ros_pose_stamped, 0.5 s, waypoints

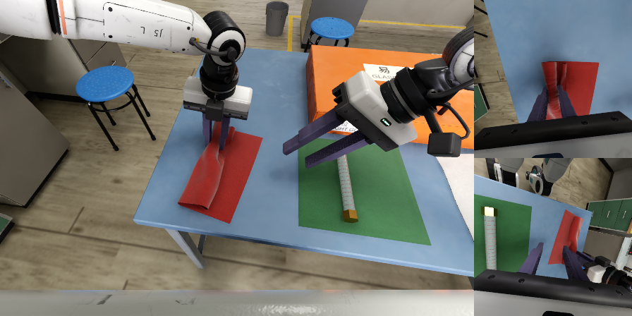R 394 -123 114, 8 57 -82, 13 81 57, 50. L 493 54 27, 1 12 -99, -14 -98 -12, 24. Base. Head 0 55. Camera 142 0 459, 57 0 -82, 0 -100 0
right_pose: {position: {x: 0.3935, y: -0.1234, z: 0.1140}, orientation: {x: 0.072, y: 0.951, z: 0.299, w: 0.021}}
right_gripper: {position: 0.0505}
left_pose: {position: {x: 0.4933, y: 0.0538, z: 0.0273}, orientation: {x: -0.996, y: 0.071, z: -0.002, w: 0.058}}
left_gripper: {position: 0.0245}
base: {forward: 0.0000, left: 0.0000, turn_left: 0.000}
head: {pan: -0.001, tilt: 0.959}

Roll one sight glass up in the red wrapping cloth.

left_pose: {position: {x: 0.4935, y: 0.0558, z: 0.0230}, orientation: {x: -0.986, y: 0.069, z: -0.009, w: 0.151}}
left_gripper: {position: 0.0195}
base: {forward: 0.0000, left: -0.0001, turn_left: 0.000}
